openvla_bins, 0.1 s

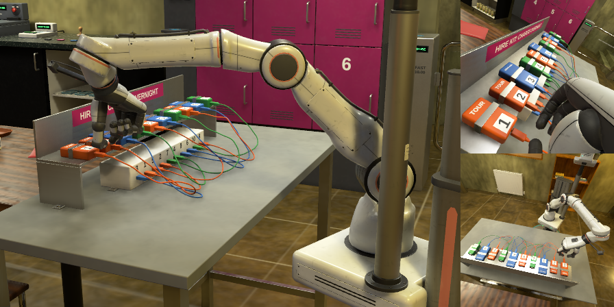R -306 -17 1598, -16 93 34, 39 -26 88, 8, tips 24 46 154, 25 88 156, 9 62 105, -14 58 94, -31 55 85. Base. Camera 1401, 0 -96 -28

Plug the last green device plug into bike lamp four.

126 130 130 128 128 128 15 128 128 128 128 128 128 128 128 128 128 128 128 128 128 128 128 128 128
